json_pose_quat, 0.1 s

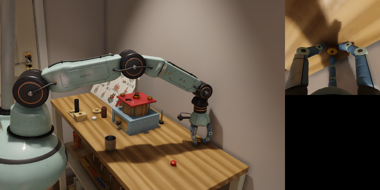R 640 -240 16, 3 -6 -100, 94 34 1, 40, tips 0 -28 147, 24 13 146, -24 14 147. Base. Camera -203 -941 641, 54 76 -36, 82 -57 5
{"arm": {"position": [0.640, -0.240, 0.016], "rotation": [0.031, 0.574, 0.818, -0.017], "gripper": 0.040, "thumb": [0.000, -0.028, 0.147], "index": [0.024, 0.013, 0.146], "middle": [-0.024, 0.014, 0.147]}, "base": [0.000, 0.000, 0.000]}

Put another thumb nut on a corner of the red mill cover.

{"arm": {"position": [0.640, -0.241, 0.016], "rotation": [0.032, 0.574, 0.818, -0.017], "gripper": 0.032, "thumb": [0.000, -0.022, 0.147], "index": [0.019, 0.012, 0.147], "middle": [-0.018, 0.010, 0.147]}}
